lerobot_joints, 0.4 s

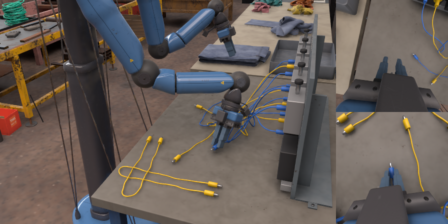R joints -21 22 67 -21 -109 131, 493 -137 29, -19 -44 -88, -92 39 0, 13. L joints 42 1 124 14 -106 -31, 409 441 172, 38 3 -93, 8 -100 0, 24. Torso joints 775. Base. Camera 732 -1136 681, -35 82 -46, 93 37 -4
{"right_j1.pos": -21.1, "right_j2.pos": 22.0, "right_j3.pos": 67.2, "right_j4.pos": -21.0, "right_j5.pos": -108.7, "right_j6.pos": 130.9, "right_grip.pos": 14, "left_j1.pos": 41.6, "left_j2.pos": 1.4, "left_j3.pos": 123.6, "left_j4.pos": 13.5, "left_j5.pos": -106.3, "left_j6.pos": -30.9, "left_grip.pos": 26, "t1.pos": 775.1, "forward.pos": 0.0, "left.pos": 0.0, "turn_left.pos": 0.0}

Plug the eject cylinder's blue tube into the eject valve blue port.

{"right_j1.pos": -25.3, "right_j2.pos": 15.6, "right_j3.pos": 84.1, "right_j4.pos": -27.7, "right_j5.pos": -113.9, "right_j6.pos": 113.7, "right_grip.pos": 0, "left_j1.pos": 41.6, "left_j2.pos": 1.3, "left_j3.pos": 123.6, "left_j4.pos": 13.5, "left_j5.pos": -106.3, "left_j6.pos": -30.9, "left_grip.pos": 26, "t1.pos": 775.0, "forward.pos": -0.1, "left.pos": 0.0, "turn_left.pos": 0.0}
